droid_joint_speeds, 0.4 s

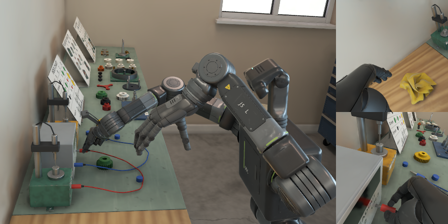R joints 113 38 -116 81 -121 85 -33, 661 -354 902, 49 -2 -87, -3 -100 0, 1, tips 15 36 124, 16 58 125, 7 45 62, -10 43 56, -22 42 51. L joints 150 49 -93 94 101 -98 45, 449 245 1230, 0 0 -100, -100 0 0, 96, tips 15 12 123, 21 -106 124, 4 -106 125, -13 -107 122, -28 -104 102. Torso joints 199. Base. Camera 596 1061 1663, -17 -91 -38, -99 15 8

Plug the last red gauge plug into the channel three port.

[-0.01, -0.01, 0.00, -0.04, 0.00, -0.01, -0.02, 1.00, 0.006, 0.038, -0.026, 0.009, -0.036, -0.030, 0.000, 0.000, 0.000, 0.000, 0.000, 0.000, 0.000, 0.000, 0.000, 0.00, 0.00, 0.00, 0.00, 0.00, 0.00, 0.00, 0.00, 0.000, 0.000, 0.000, 0.000, 0.000, 0.000, 0.000, 0.000, 0.000, 0.000, 0.000, 0.000, 0.000, 0.000, 0.000, 0.000, 0.000, 0.000, 0.000]
